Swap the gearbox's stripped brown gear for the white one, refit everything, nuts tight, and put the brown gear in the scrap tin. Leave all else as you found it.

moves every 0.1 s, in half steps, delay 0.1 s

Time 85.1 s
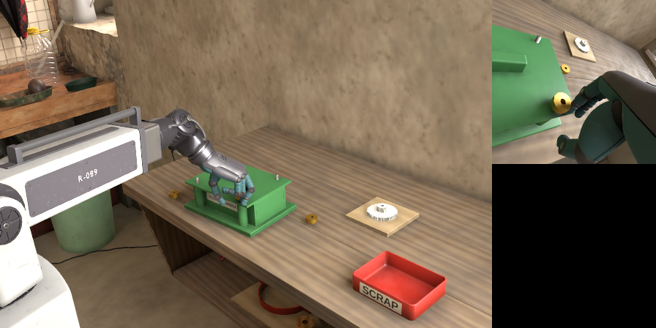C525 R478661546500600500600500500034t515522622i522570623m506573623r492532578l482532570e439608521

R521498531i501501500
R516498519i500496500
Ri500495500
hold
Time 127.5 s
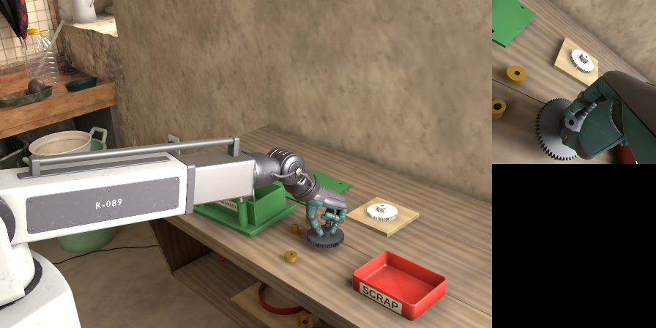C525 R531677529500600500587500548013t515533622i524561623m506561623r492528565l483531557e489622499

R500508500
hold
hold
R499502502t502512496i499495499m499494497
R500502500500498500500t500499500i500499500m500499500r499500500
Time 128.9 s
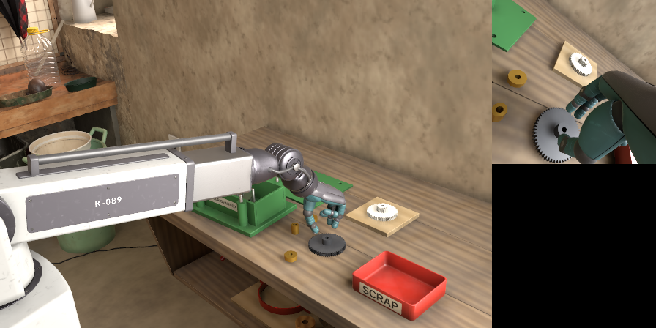C525 R529671531500600500587500549034t514523622i523572623m506572623r492529570l482531562e488618499

R432466568r500501503l500501506
R424478577500502500500r500501503l500501506
R423484576r499501503l500501502
R421484578l500501502
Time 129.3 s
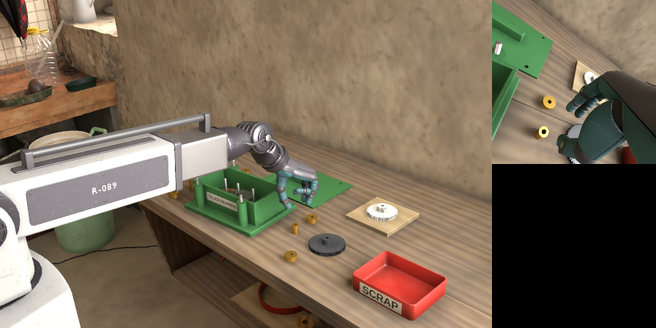C525 R514663546501600500588499547034t515523622i524572623m506573623r492531576l482531569e475611510

R423484579502502501500r500500502l500501502
R423486579
R421486578500502503500
R423488576
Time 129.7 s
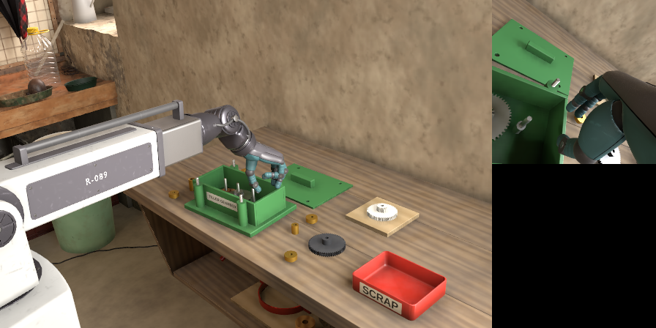C525 R499660561501600500589499546034t515523622i524572623m506573623r491531578l481532570e461608525

R427492574
R441508560
R460526542500502500500
R479544522
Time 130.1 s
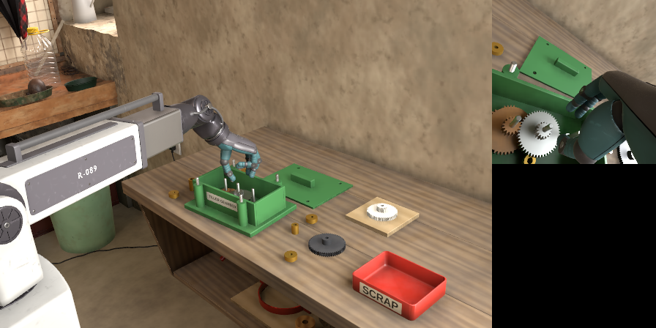C525 R482660577500600500589500545034t515523622i524572623m506573623r492531578l482532570e448607538

R495552506
R503536500
hold
hold
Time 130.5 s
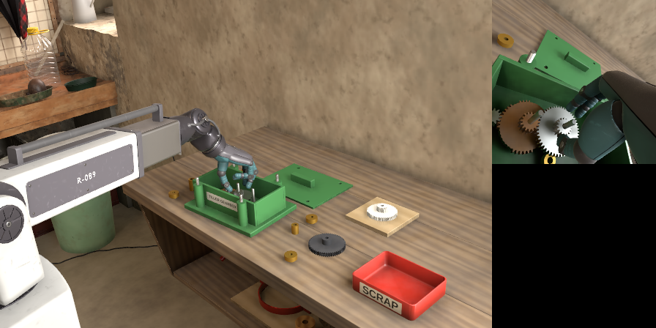C525 R480668579500600500589500545034t515523622i524572623m506573623r492531578l482532570e446615541

hold
R501518498t500503500i500496500m500495500
R500534497t500507500i500492500m500492500
R500524500t500510500i500490499m500489499
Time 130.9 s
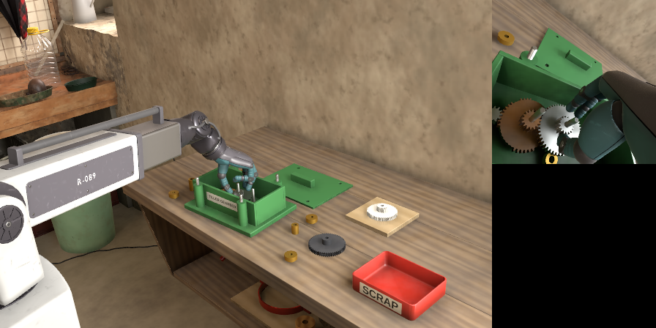C525 R480671579500600500589500545031t515524622i524570623m506570623r492531578l482532570e446616541

R500508500t500511500i500494500m500494500
Rt500506500i500495499m500494500
R503502500500498500500t500499500i500501500m500499500
R503504500t500507497i499495499m500494497r500499498l501500499
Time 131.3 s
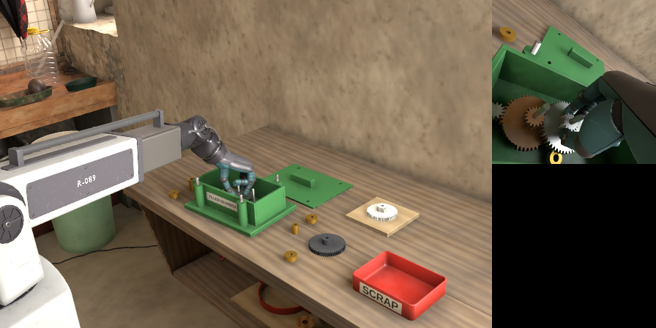C525 R480673579500600500589500545017t516532623i524564623m506563624r492531578l482532570e445618541

Rt501517493i498491498m500491495r500499496l501499496
Rt502523490i498488497m499488494l502499496
Rt502521491r500499496l502499496
Rt502521491i498488496m499488495r500499496l502500496
